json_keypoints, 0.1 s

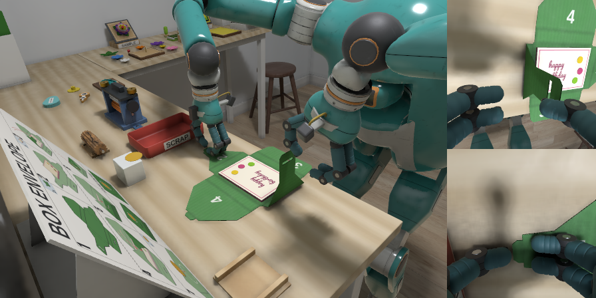R 444 -255 1, 1 -5 -100, 0 100 -5, 18, tips 0 -18 130, 12 17 130, -12 17 130. L 448 47 103, 1 -35 -94, 0 -94 35, 33, tips 0 26 130, 12 -24 131, -12 -24 131. Base. Camera 844 329 436, -52 -68 -53, -77 64 -7
{"right": {"points": [443.3, -248.9, 121.0, 444.4, -273.9, 2.1, 444.6, -235.6, 0.2], "thumb": [0.0, -18.3, 129.6], "index": [11.5, 17.3, 130.1], "middle": [-11.5, 16.9, 130.2]}, "left": {"points": [446.6, 88.2, 215.9, 448.1, 21.6, 112.6, 448.2, 71.5, 94.2], "thumb": [0.0, 25.8, 129.5], "index": [11.5, -24.5, 130.5], "middle": [-11.5, -24.5, 130.7]}, "base": [0.0, 0.0, 0.000]}

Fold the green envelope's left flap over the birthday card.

{"right": {"points": [443.4, -249.2, 119.2, 444.3, -274.4, 0.4, 444.5, -236.1, -1.6], "thumb": [0.0, -18.2, 129.6], "index": [11.5, 17.7, 130.8], "middle": [-11.5, 17.1, 130.9]}, "left": {"points": [447.2, 92.1, 200.2, 448.9, 20.9, 99.9, 449.1, 70.2, 79.2], "thumb": [0.0, 25.9, 129.5], "index": [11.5, -24.6, 130.5], "middle": [-11.5, -24.1, 130.6]}}
